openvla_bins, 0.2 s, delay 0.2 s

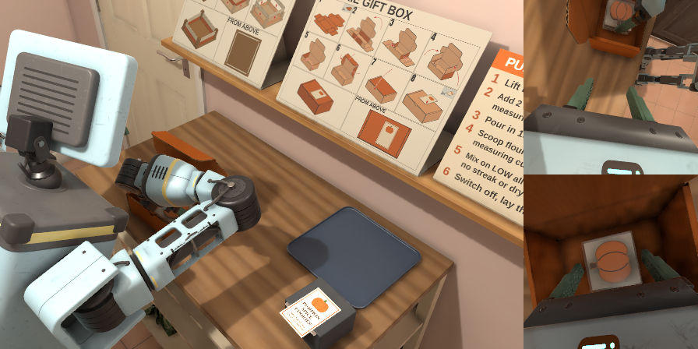R -252 94 1333, 33 43 84, 75 42 -51, 104. L -433 -114 1376, 35 88 32, -66 47 -58, 60. Base. Camera 1815, 0 -78 -63

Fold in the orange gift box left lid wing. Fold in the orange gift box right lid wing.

130 110 105 126 124 127 241 128 128 128 128 128 128 140 128 128 128
